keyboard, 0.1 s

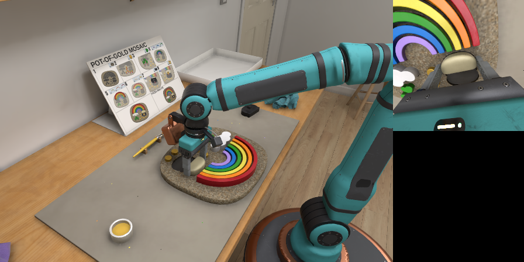R 10 598 686, 0 100 -1, -56 0 -83, 79. Camera 645, 1 57 82, 100 -2 0

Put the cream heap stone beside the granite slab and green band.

> f1 z15
